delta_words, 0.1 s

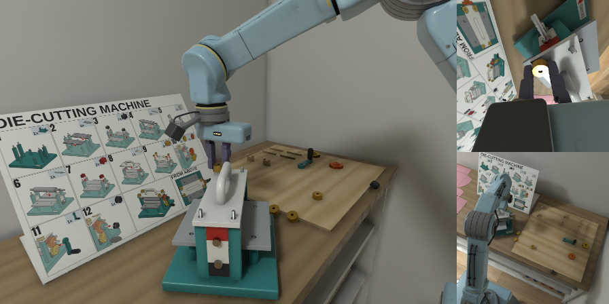R -35 191 503, 0 100 0, 87 0 -50, 22. Base. Camera 336, -1 32 95, 100 3 0

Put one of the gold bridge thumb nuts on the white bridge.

R right 4 down 1 away 4 cw 26 close 5 B500500500
